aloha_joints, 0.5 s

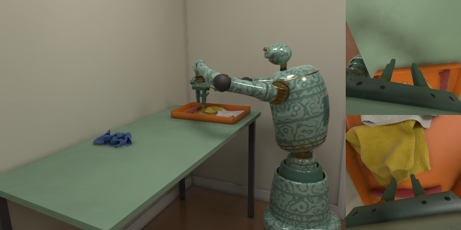R joints 98 -7 -51 35 93 -125 -117, 685 -41 63, 10 1 -100, -25 97 -2, 38. L joints 125 46 -94 90 149 -125 -21, 553 262 162, -1 0 -100, 94 -35 0, 43. Torso joints 203. Base. Camera -280 1934 548, 51 -82 -24, -85 -52 -5
[2.177, 0.796, -1.635, 1.574, 2.595, -2.189, -0.361, 0.39, 1.706, -0.125, -0.883, 0.603, 1.624, -2.188, -2.050, 0.34, 0.203, 0.000, 0.000, 0.000]

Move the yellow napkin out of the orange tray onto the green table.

[2.177, 0.796, -1.635, 1.574, 2.595, -2.189, -0.361, 0.39, 1.688, -0.158, -0.903, 0.532, 1.556, -2.083, -2.129, 0.34, 0.203, 0.000, 0.000, 0.000]
